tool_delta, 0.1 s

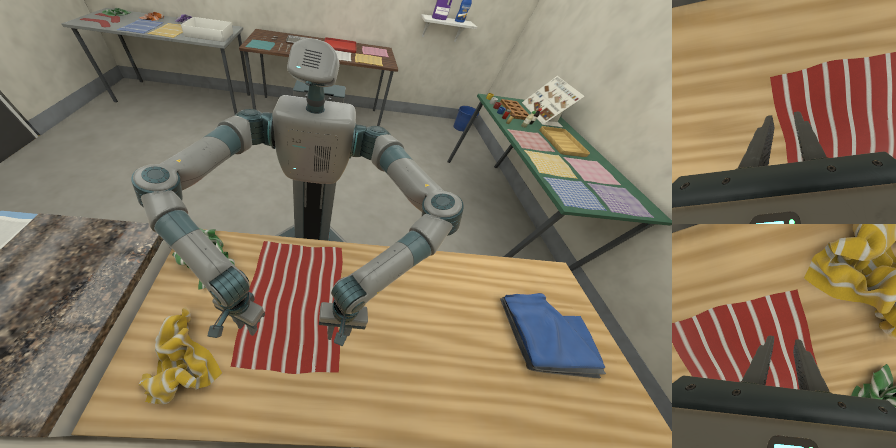R -188 821 233, 0 100 -6, -91 3 42, 34. L 92 824 218, -1 99 -10, -100 0 6, 34. Base. Camera 1752, 8 77 63, 99 -11 0

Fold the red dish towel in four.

R540501538500502478500 L529503539500499500500 B500500500
